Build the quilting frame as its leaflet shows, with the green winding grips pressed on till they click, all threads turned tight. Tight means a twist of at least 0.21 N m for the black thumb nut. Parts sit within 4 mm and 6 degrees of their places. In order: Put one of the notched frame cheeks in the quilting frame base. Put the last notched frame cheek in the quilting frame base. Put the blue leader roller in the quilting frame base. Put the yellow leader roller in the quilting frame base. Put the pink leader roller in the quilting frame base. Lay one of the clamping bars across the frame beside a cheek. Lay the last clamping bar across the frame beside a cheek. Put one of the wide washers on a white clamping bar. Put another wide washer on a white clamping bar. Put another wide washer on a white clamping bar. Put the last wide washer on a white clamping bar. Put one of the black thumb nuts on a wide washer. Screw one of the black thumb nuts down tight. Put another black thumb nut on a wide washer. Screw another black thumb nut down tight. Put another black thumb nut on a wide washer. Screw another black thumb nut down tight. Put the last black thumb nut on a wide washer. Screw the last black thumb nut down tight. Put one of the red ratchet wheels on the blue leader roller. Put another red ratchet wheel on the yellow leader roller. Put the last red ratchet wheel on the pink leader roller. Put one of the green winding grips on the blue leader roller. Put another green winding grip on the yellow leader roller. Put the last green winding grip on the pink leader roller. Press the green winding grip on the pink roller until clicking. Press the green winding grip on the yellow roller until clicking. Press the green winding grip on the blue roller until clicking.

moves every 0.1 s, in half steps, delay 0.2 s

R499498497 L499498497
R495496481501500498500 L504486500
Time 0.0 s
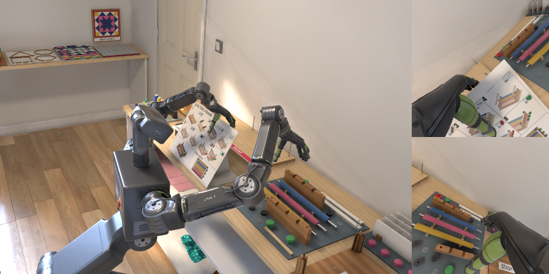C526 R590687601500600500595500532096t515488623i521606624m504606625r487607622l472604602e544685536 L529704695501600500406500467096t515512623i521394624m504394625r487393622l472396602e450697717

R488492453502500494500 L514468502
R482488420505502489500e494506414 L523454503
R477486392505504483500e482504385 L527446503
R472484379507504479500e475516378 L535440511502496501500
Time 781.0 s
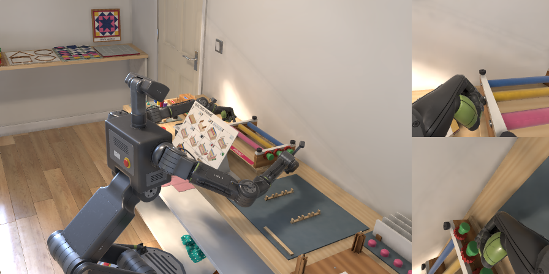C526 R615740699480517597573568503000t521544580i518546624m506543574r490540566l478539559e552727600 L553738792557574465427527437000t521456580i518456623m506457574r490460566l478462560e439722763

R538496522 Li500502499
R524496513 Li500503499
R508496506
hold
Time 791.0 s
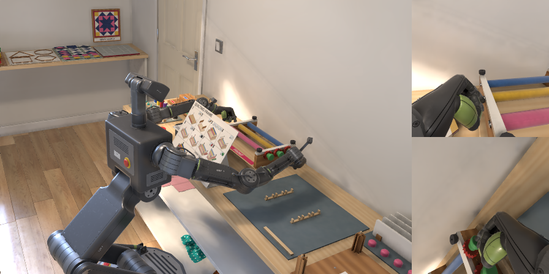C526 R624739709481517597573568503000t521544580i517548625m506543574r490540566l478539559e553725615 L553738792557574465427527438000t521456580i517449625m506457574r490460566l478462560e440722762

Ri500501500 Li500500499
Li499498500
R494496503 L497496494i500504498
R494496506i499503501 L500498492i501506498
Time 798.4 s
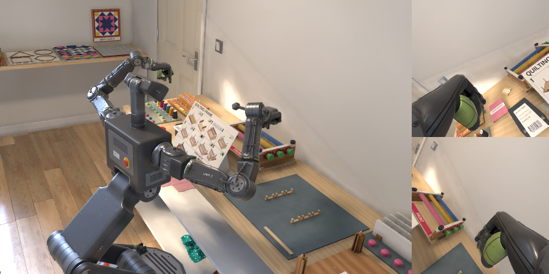C526 R576677649524590535551457575000t521544580i517547624m506543574r490540566l478539559e542701565 L458677785538591519418542461000t521456580i518452625m506457574r490460566l478462560e367697763

hold
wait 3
R501500499 L501500501
hold
hold
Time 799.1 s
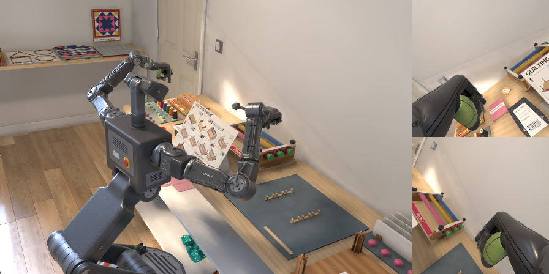C526 R576678649524591535551457575000t521544580i517547624m506543574r490540566l478539559e542701565 L458678785538591519418542461000t521456580i518452625m506457574r490460566l478462560e367697763

R500498500
hold
Lt500500502i499497501m500500501
Lt499502518i498483504m500499512r500501505l500500501
Lt497519538i500462504m499489532r499499524l501502514
Lt495542541i501451500m498460547r498473550l499490538
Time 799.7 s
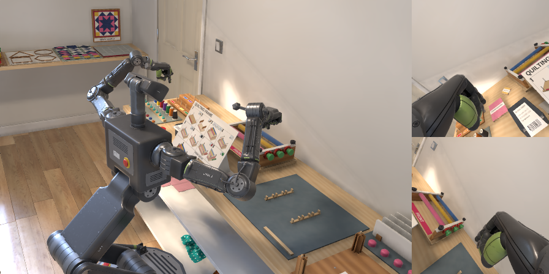C526 R576678649524591535551458575000t521544580i517547624m506543574r490540566l478539559e542701565 L459678785538591519418542461000t521456585i517448626m506457577r490460567l478462560e367697763

Lt495552525i504463497m498441537r498445550l495457546
Lt497537507i504476495m499455518r498436530l493437529
Lt499520498i503488497m500474502r499461507l495445506
Lt500508498m500489500r500482498l499474495
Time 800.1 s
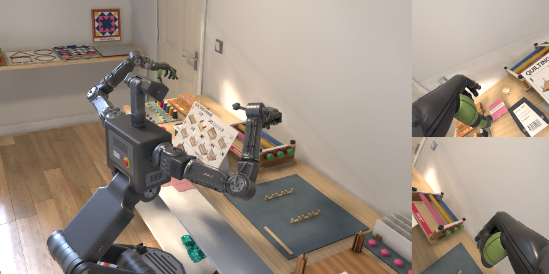C526 R576678649524591535551457575000t521544580i517547624m506543574r490540566l478539559e542701565 L459678785538591519418542461085t516504625i519403627m504405625r488413624l474426609e367697763

Lr500492498l501491496
Rt500500502i499504501m500500501 Lr500494499l500496497
Rt499498517i499518504m499501511r500499505l500500501
Rt497481538i499535505m498511532r499501525l501497515
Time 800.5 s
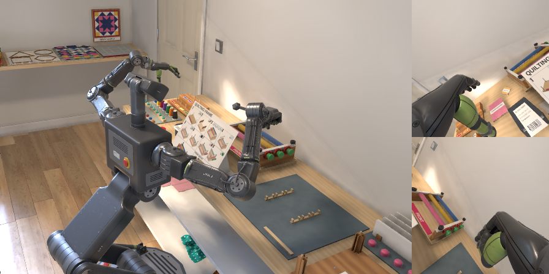C526 R576678649524591535551457575000t521544581i517547624m506543574r490540566l478539559e542701565 L459678785538591519418542461096t515512623i521394624m504394625r487394622l472399604e367697763

Rt495458541i501549501m498539547r498527550l499510539
Rt496448526i504544497m499559538r497554549l495543547
Ri505529495m500545519r498564529l493565528
Rt499480498m500526502r500538507l496555505
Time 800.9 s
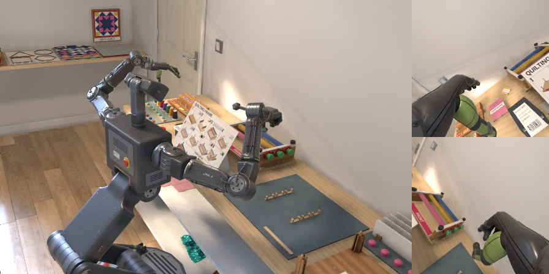C526 R576678649524591535551457575061t516508625i518592628m504576622r488562615l476548599e542701565 L459678785538591519418542461096t515512623i521394624m504394625r487393621l472399604e367697763

Rm500512499r500518498l500524495
Rm500508500r500508499l500509495
Ri500502499r500506499
hold
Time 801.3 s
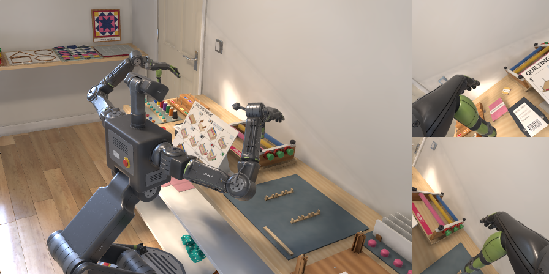C526 R576678649524591535551457575096t515489623i521604625m504605625r488604622l473600605e542701565 L459678785538591519418542461096t515512623i521394624m504394625r487393621l472399604e367697763

Rl499504498
hold
hold
hold
hold
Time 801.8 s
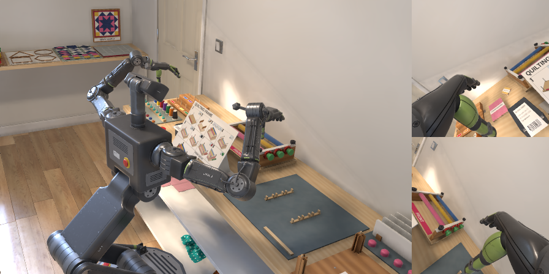C526 R576678649524591535551457575096t515488623i521602626m504607625r488607621l472604603e542701565 L459678785538591519418542461096t515512623i521394624m504394625r487393621l472399604e367697763

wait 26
Ll500498499
hold
hold
hold
hold
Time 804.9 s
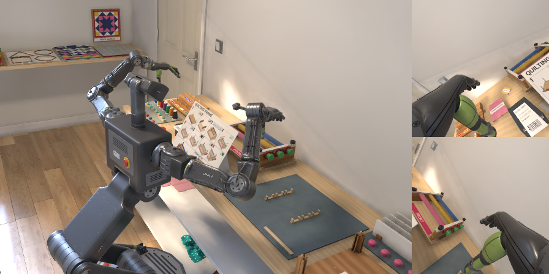C526 R576678649524591535551457575096t515488623i521602626m504607625r488607621l472604602e542701565 L459678785538591519418542461096t515512623i521394624m504394625r487393621l472396602e367697763

hold
hold
hold
hold
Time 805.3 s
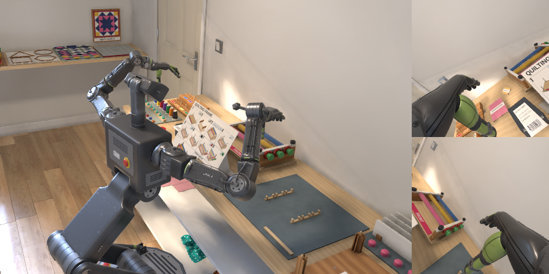C526 R576678649524591535551457575096t515488623i521602626m504607625r488607621l472604602e542701565 L459678785538591519418542461096t515512623i521394624m504394625r487393621l472396602e367697763

hold
hold
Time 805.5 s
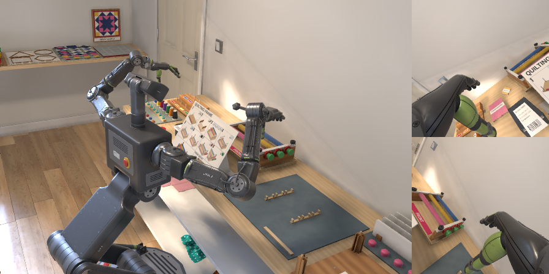C526 R576678649524591535551457575096t515488623i521602626m504607625r488607621l472604602e542701565 L459678785538591519418542461096t515512623i521394624m504394625r487393621l472396602e367697763

hold
hold
hold
hold
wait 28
done
